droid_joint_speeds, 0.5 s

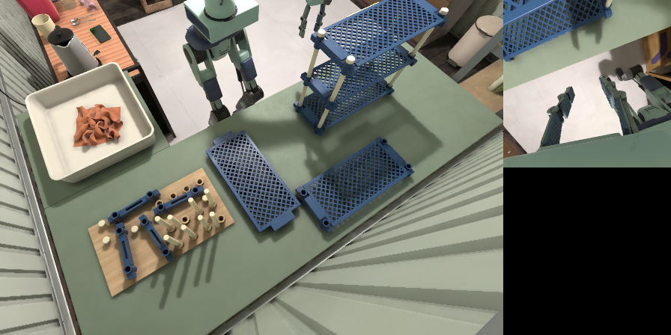R joints -63 15 -30 118 7 49 40, 362 230 1016, 2 -3 -100, -18 -98 3, 63. Torso joints 383. Base. Camera 976 -564 1738, -32 26 -91, 61 79 1

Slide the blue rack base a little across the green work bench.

[0.08, -0.01, -0.27, 0.37, -0.32, -0.49, 0.30, 0.83, 0.000, 0.000, 0.000, 0.000]
